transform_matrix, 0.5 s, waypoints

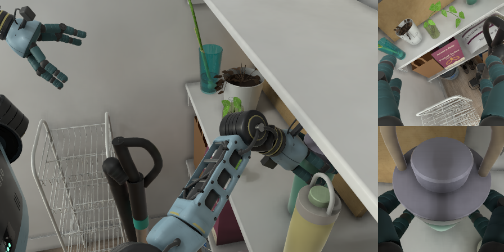R 739 40 174, 82 5 -57, 6 -100 0, 71, tips 19 -43 131, 19 44 131, -19 42 131, -19 -42 131. L 233 343 323, 81 -6 -58, -35 -85 -40, 112, tips 19 66 131, 19 -66 131, -19 -66 131, -19 66 131. Camera 364 -421 675, 16 78 -61, 98 -20 0
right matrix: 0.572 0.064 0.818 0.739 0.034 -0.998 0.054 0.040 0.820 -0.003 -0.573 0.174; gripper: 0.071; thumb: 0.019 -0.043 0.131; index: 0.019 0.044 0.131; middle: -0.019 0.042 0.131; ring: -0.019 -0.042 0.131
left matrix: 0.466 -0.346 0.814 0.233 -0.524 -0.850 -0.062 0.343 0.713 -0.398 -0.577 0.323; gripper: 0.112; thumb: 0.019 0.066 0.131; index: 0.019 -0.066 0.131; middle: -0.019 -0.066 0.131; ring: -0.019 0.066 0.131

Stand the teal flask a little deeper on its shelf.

right matrix: 0.571 0.064 0.818 0.740 0.034 -0.998 0.054 0.041 0.820 -0.003 -0.572 0.174; gripper: 0.078; thumb: 0.019 -0.048 0.131; index: 0.019 0.049 0.131; middle: -0.019 0.047 0.131; ring: -0.019 -0.046 0.131
left matrix: 0.465 -0.345 0.815 0.233 -0.524 -0.849 -0.061 0.343 0.713 -0.399 -0.576 0.323
